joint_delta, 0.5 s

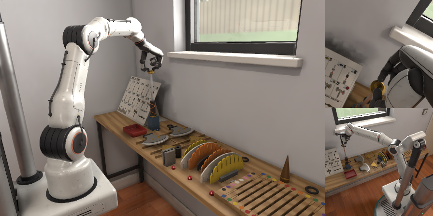R joints -38 20 69 -36 64 30, 652 424 359, 4 20 -98, 100 1 4, 8, tips 24 45 154, 25 86 157, 9 62 94, -14 59 84, -30 57 76. Torso joints 369. Base. Camera -49 -785 555, 51 81 -29, 84 -55 -4

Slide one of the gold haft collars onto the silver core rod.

R536451660652281562492t501504499i501495498m500501498r499501498l500501499 B500500500
